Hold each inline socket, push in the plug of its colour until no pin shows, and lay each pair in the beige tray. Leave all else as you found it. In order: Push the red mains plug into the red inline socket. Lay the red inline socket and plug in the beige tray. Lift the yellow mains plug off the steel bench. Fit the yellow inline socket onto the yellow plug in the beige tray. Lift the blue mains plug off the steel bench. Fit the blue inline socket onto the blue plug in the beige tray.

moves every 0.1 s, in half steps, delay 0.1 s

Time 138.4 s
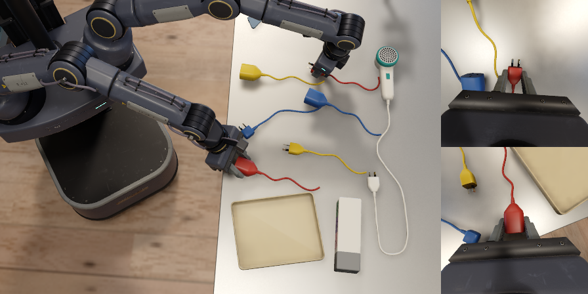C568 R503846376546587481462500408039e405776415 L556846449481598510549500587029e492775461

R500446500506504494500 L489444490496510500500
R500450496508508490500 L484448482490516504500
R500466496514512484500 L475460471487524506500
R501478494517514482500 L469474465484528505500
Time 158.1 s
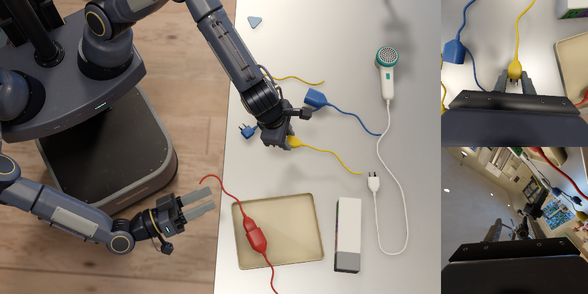C568 R485812348592486538482570569055e364787351 L532834390534594491471501404029e471749454

R512492556465484493500 L446454501502538511500
R515492557462484493500 L443456500504540510500
R513494555463484490500 L443456500502540511500
R513494558463482490500 L442456501501540509500
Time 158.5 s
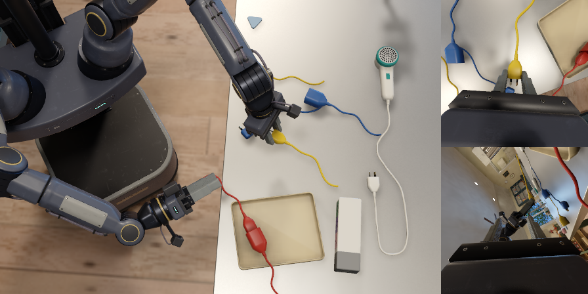C568 R488811359586493550480586546055e369784354 L521825390524596484446500416029e468744462

R512494556466482491500 L444456502500538507500
R512492556468482490500 L445456499498538508500
R510494550469484489500 L448460500498534508500
R508494542475486490500 L455466500499530506500
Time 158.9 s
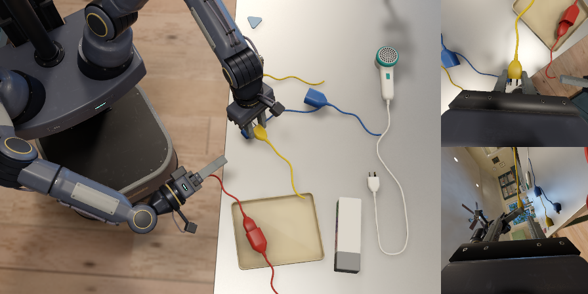C568 R491810370579501561482596522055e375783359 L510816390513597479425495434029e464741468

R505496530481488493500 L467474500498522504500
R503494519487492494500 L478484499499514503500e504502510
L489492502
L496496500500502500500
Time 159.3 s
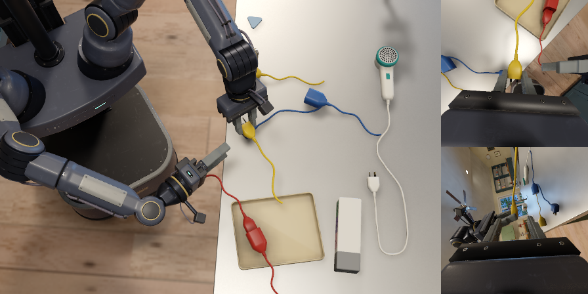C568 R493810376575505566486599508055e379782362 L504812390507597477417493445029e463739471

R497498502
hold
hold
hold
R502498503
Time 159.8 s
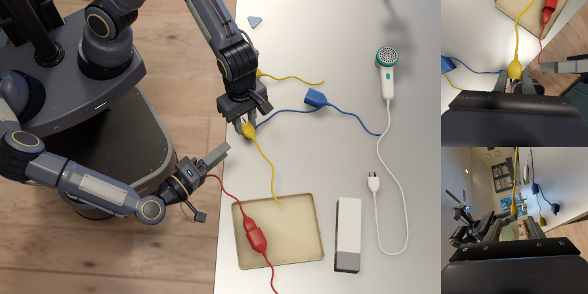C568 R493810376575505566486599508055e379782362 L504812390507597477417493445029e463740471

R508498509
R517500520
R527502528
R533502534
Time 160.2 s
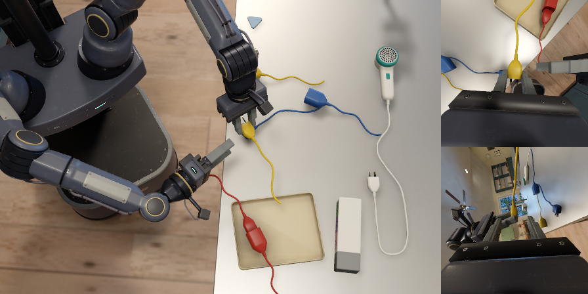C568 R496810378575505566486599508055e380783363 L504812390507597477417493445029e463740471

R534500535
R532500532
R529500527
R522500524500502500500
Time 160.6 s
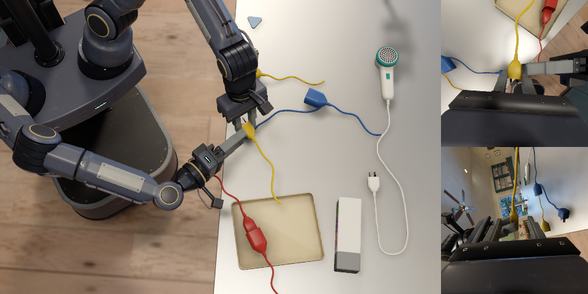C568 R503811385575505566486599508055e387786368 L504812390507597477417493445029e463740471

R518500522
R512498516
R509498511
hold
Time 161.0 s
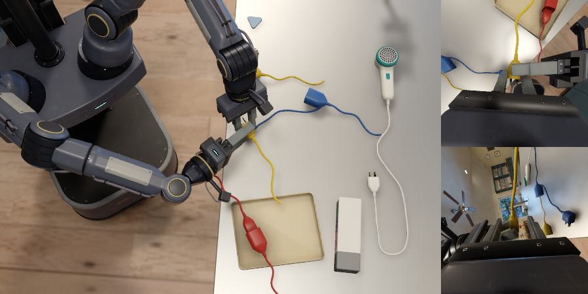C568 R508811389575505566486599508055e390788371 L504812390507597477417493445029e463740471

hold
R496500500
R496498500500500500460
R497498502500500500460
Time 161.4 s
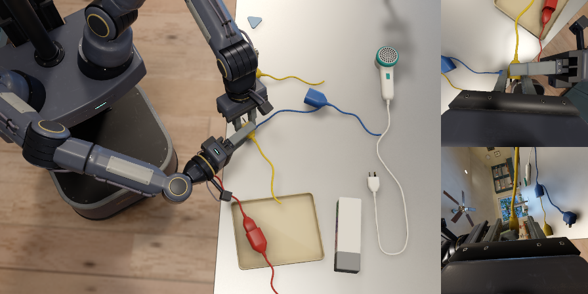C568 R508811389575505566486599508055e391788372 L504812390507597477417493445029e463740471

R497498502499500498460
R497498502499500498460
R497498499500500500467
hold
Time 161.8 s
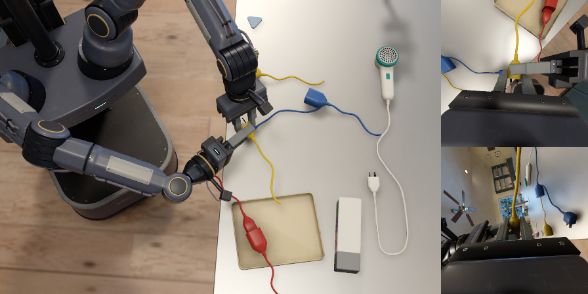C568 R508811389575505566486599508021e391788372 L504812390507597476416493446029e463740471

L497496502
hold
hold
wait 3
L498496501499500503516
